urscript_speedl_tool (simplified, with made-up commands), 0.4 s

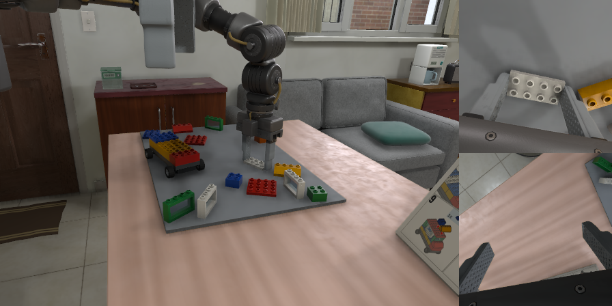R -48 22 302, 0 100 0, 2 0 100, 110. L 79 333 764, 0 100 0, 71 0 -71, 63. Base. Camera 1184, 1 38 92, 100 -2 0

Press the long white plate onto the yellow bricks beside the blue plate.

right: speedl(in_tool([0.000, 0.000, 0.000, 0.00, 0.00, 0.00]), a=5)
right: rq_move(0)
left: speedl(in_tool([-0.052, -0.056, -0.115, 0.00, 0.00, -0.48]), a=5)
left: rq_move(136)
set_base([0.000, 0.000, 0.000])
